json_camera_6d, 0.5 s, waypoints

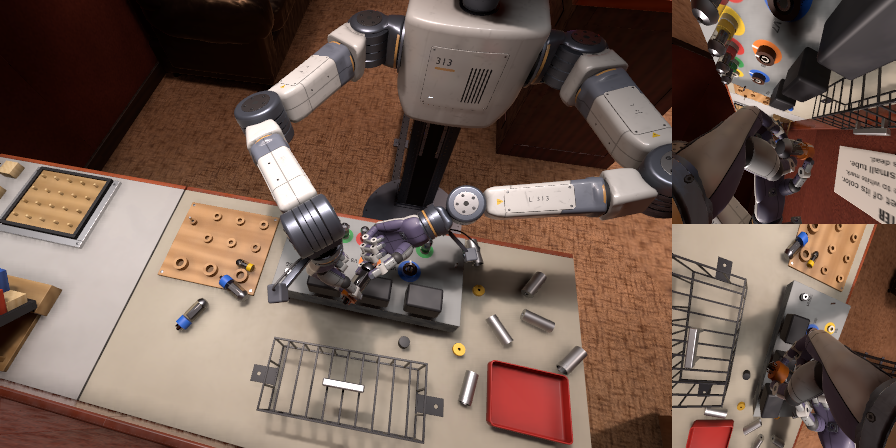R 25 126 660, 63 61 47, -55 -7 83, 16, tips 16 25 124, 16 67 125, 7 44 63, -10 43 56, -22 42 51. L 62 92 679, -71 60 -38, 49 2 -87, 16, tips 15 -25 124, 15 -69 126, 6 -43 74, -10 -40 66, -21 -39 60. Base. Camera 854, -4 -47 -88
{"right": {"position": [0.025, 0.126, 0.660], "rotation": [-0.542, 0.788, -0.291, -0.551, -0.072, 0.831], "gripper": 0.016, "thumb": [0.016, 0.025, 0.124], "index": [0.016, 0.067, 0.125], "middle": [0.007, 0.044, 0.063], "ring": [-0.010, 0.043, 0.056], "little": [-0.022, 0.042, 0.051]}, "left": {"position": [0.062, 0.092, 0.679], "rotation": [0.514, 0.802, 0.304, 0.486, 0.020, -0.874], "gripper": 0.016, "thumb": [0.015, -0.025, 0.124], "index": [0.015, -0.069, 0.126], "middle": [0.006, -0.043, 0.074], "ring": [-0.010, -0.040, 0.066], "little": [-0.021, -0.039, 0.060]}, "base": [0.000, 0.000, 0.000]}

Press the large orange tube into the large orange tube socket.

{"right": {"position": [0.025, 0.126, 0.660], "rotation": [-0.542, 0.789, -0.291, -0.551, -0.072, 0.831], "gripper": 0.001, "thumb": [0.016, 0.028, 0.124], "index": [0.016, 0.064, 0.125], "middle": [0.007, 0.044, 0.063], "ring": [-0.010, 0.044, 0.055], "little": [-0.022, 0.042, 0.051]}, "left": {"position": [0.062, 0.092, 0.679], "rotation": [0.514, 0.802, 0.305, 0.486, 0.020, -0.874], "gripper": 0.000, "thumb": [0.016, -0.036, 0.122], "index": [0.016, -0.056, 0.122], "middle": [0.006, -0.044, 0.070], "ring": [-0.010, -0.040, 0.062], "little": [-0.020, -0.040, 0.056]}, "base": [0.000, 0.000, 0.000]}
